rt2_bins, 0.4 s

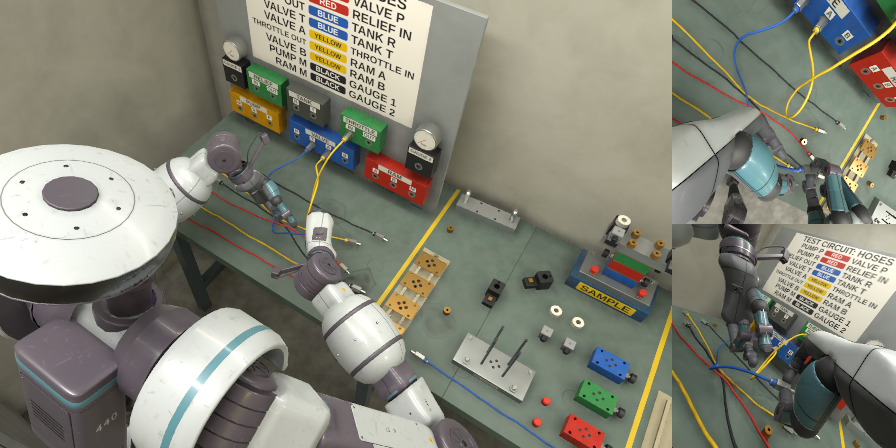R 591 9 921, 45 24 -86, 76 41 51, 2, tips 24 41 132, 27 72 135, 9 55 78. L 568 85 947, -16 -90 -40, -39 -31 87, 15, tips 21 -33 153, 23 -83 155, 8 -54 93. Base. Camera -71 -464 2067, 50 32 -80, 56 -83 2

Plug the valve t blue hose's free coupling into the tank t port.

0 119 136 131 130 123 132 255 128 128 128 128 128 128 128 128 128 127 117 124 128 128 128 222 128 128 128 128 128 128 128 128 128 128 128 128
